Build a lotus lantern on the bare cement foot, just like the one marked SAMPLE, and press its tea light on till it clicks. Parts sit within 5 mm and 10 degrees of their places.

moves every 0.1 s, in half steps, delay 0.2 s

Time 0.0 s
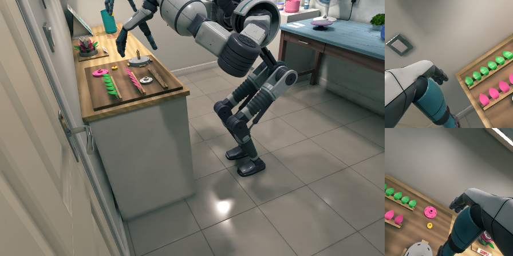C534 R394564656500600500406500466119t521486652i530630654m506630655e448567759 L434584533500600500594500535119t522514652i530370654m506370654e533576468

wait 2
R500502500 L500502500
Re504496502 Le502496501
hold
Re505490504 Le507490499
R500502500e506488505 Le510490498
Re508484506 Le509486500
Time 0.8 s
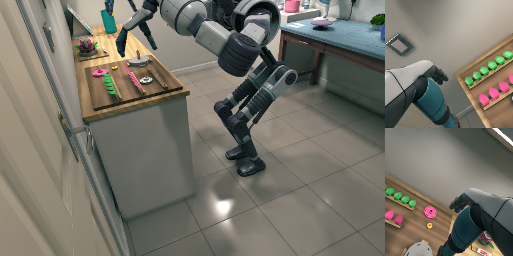C534 R394564656500600500406500466119t521486652i530630654m506630655e449567760 L434584534500600500594500535119t522514652i530370654m506370654e534575467

R500502500e509484509 Le509488500
Re509482509 Le512484499
Re511480510 L500502500e512482499
Re511480510 Le512482499
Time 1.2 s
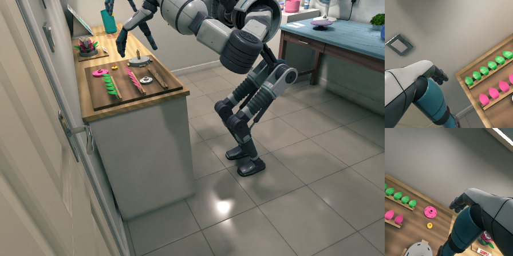C534 R394564655500600500406500466119t521486652i530630654m506630655e450563761 L434584533500600500594500535119t522514652i530370654m506370654e536572467

Re511480510 Le511482501
Re513476511 Le513478500
R500502500e513472511 Le513476500
Re513474511 Le513478500
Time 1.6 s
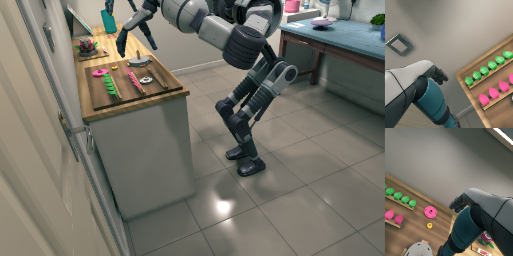C534 R394564656500600500406500466119t521486652i530630654m506630655e453558763 L434584533500600500594500535119t522514652i530370654m506370654e538568467

Re513472511 L500502500e513474500
Re513474511 Le513476500
R500502500e512474508 Le513476502
Re512470508 Le513474500
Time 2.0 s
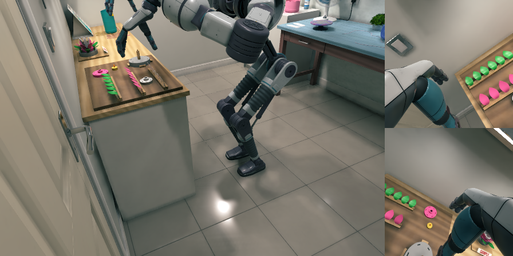C534 R394564656500600500406500466119t521486652i530630654m506630655e455553765 L434585534500600500594500535119t522514652i530370654m506370654e541563468

Re512470508 Le513474502
Re512470508 Le513474502
Re513466509 L500500500e513470502
Re512468508 Le513472502
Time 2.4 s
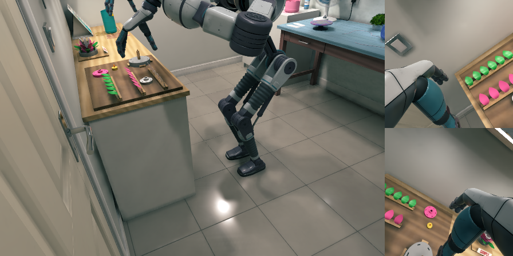C534 R394564656500600500406501466119t521486652i530630654m506630655e457547767 L434585533500600500594500535119t522514652i530370654m506370654e543557468

Re512470508 Le512474503
Re513466506 Le512470503
Re513464506 Le512468503
R500502500e511466505 Le512470503
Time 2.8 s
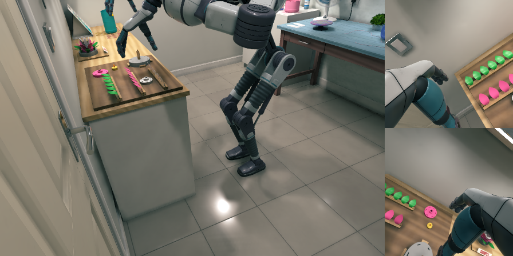C534 R394564656501600500406501466119t521486652i530630654m506630655e460540768 L434585533500600500594500535119t522514652i530370654m506370654e545551468

Re511468505 Le512470503
Re512468503 Le511470505
Re512464503 Le513468506
Re512462503 Le512464508
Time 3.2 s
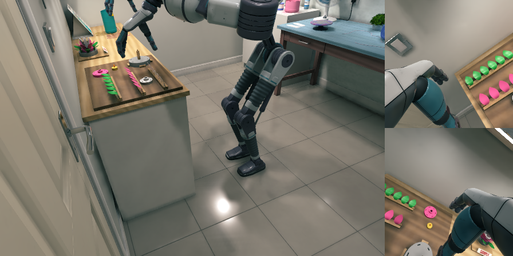C534 R394565656501600500406501466119t521486652i530630654m506630655e462533769 L434585533500600500594500535119t522514652i530370654m506370654e548545469

Re513462502 Le512464508
Re513462502 Le513464509
R500498500e513460500 Le513462511
Re515458501 Le514460512
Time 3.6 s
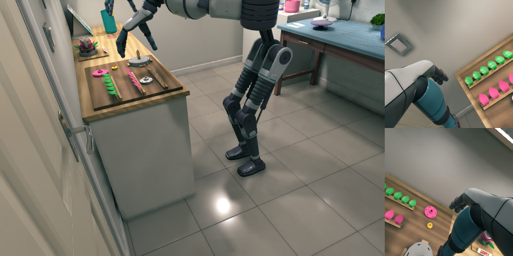C534 R394564656500600500406501466119t521486652i530630654m506630655e465525770 L434585533500600500594500535119t522514652i530370654m506370654e550538471

Re513460500 L502498501e512462512
Re512468499 Le510470512
R500500500e510478498 L500500500e509478509
Re507480499 Le507482508
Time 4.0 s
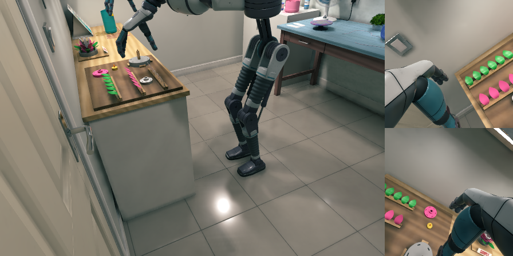C534 R394564656501600500406501466119t521486652i530630654m506630655e467517770 L434584533500600500594500535119t522514652i530370654m506370654e552530473

Re507482499 L498496499e505482507
R499496502 L500496500e506486505
Le505490504
R502494501 L500494500
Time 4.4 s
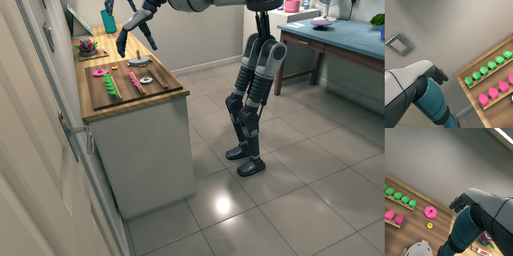C534 R394564655501600500406501466119t521486652i530630654m506630655e469513769 L434585533500600500594500535119t522514652i530370654m506370654e553527475

hold
R500498500
L498496499
hold
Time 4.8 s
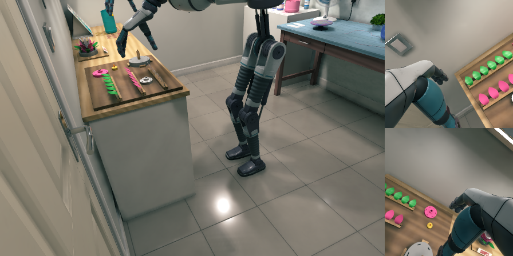C534 R394564656501600500406501466119t521486652i530630654m506630655e469513769 L435585534500600500594500534119t522514652i530370654m506370654e553526475

R500496500
hold
Ri499500500m500495500
Ri496500500m500471496
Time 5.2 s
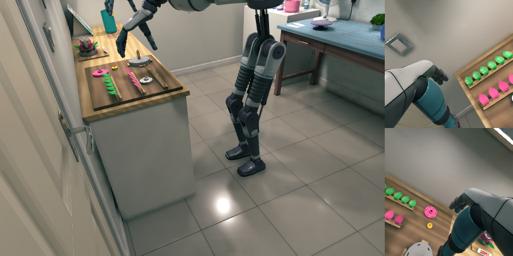C534 R394564656500600500406500466119t521486652i530630654m506630655e469513769 L434584534500600500594500534119t522514652i530370654m506370654e553526475

Ri494500499m501438475
Ri493500499m502438452
Rm502461449
Rm502486469
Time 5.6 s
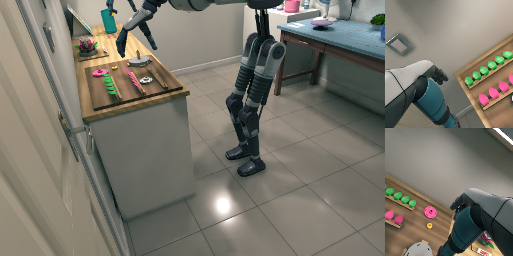C534 R394564656500600500406501466092t521486652i524629653m507569628e469513769 L434584533500600500594500535119t522514652i530370654m506370654e553526475

Rm501496490
Rm500498493
Rm500499495 L500498500
hold
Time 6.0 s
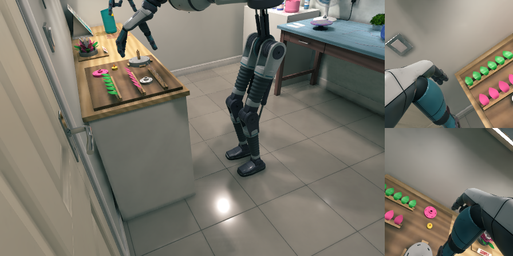C534 R394564656500600500406500466086t521486652i522630653m508555597e469513769 L434584534500600500594500535119t522514652i530370654m506370654e553526475

hold
hold
R504502506t500503501i500490502 L510496498
R508506515t500506501i500486502 L521494494501500498500
R518512527t500509501i500486501 L537488493502500496500
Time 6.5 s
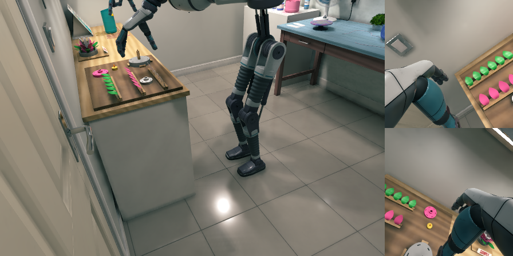C534 R394564656500600500406500466084t521487652i522627653m508554593e469513770 L435584533500600500594500534119t522514652i530370654m506370654e554526475

R525516539t500510500i500489500 L553484492503500495500
R533522552t500510500i500490500 L571480488504500493500e555478483
R537526561t500510500i500489500 L583478485503500490500e567474482
R541530567t500511500i500489500 L591474482503500488500e573474482
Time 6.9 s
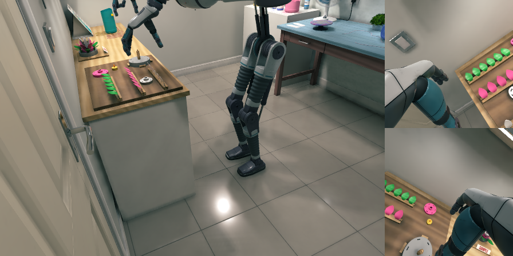C534 R399568663500600500406500466062t522499653i522609654m508554593e476513776 L445581532503600501594497535119t522514652i530370654m506370654e563524472

R542534569t500511500i500489500 L593474483503500488500e577476484
R542538569t500511500i500490500 L596476482506500487500e580476486
R540532569t500511500i501490500 L596472482506500487500
R542532569t500511500i501489500 L596472480504500487500
